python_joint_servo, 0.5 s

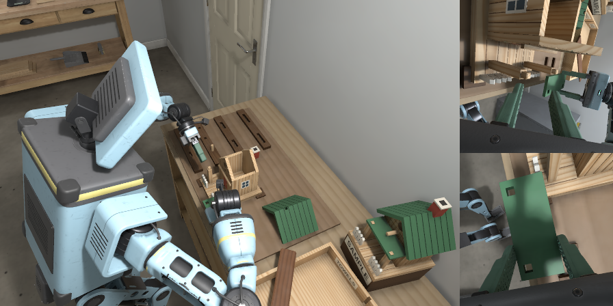R joints 82 79 -63 140 -92 72 -14, 340 -256 947, 11 32 -94, 96 -28 1, 57. L joints 96 34 -77 108 -75 50 46, 439 -32 1002, -10 -80 -59, -24 -56 80, 36. Torso joints 437. Base. Camera -25 -730 1923, 45 52 -73, 75 -66 0
right.servo_j([1.428, 1.380, -1.103, 2.449, -1.614, 1.263, -0.251])
right.gripper.move(0.057)
left.servo_j([1.676, 0.597, -1.341, 1.888, -1.317, 0.869, 0.811])
left.gripper.move(0.036)
torso.move(0.437)
base.move(0.000, 0.000, 0.000)

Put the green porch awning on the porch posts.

right.servo_j([1.667, 0.962, -1.103, 2.335, -1.577, 1.496, 0.047])
right.gripper.move(0.047)
left.servo_j([1.279, 0.572, -1.028, 1.679, -0.763, 0.970, 0.225])
